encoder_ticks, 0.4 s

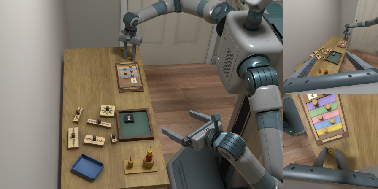R joints 37 67 -46 107 -110 89 -32, 505 -466 16, 0 0 -100, 91 -42 0, 37. L joints -8 53 44 133 -65 79 -23, 409 338 328, 45 -79 -40, -85 -52 5, 128. Torso joints 754. Base. Camera 719 1203 1319, -13 -71 -69, -99 13 6
2465,2805,1530,3269,799,3065,1682,37,1957,2653,2550,3561,1314,2951,1788,128,754,0,0,2048

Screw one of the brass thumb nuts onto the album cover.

2465,2805,1530,3269,799,3066,1682,34,1957,2653,2550,3561,1314,2951,1788,128,754,0,0,2048
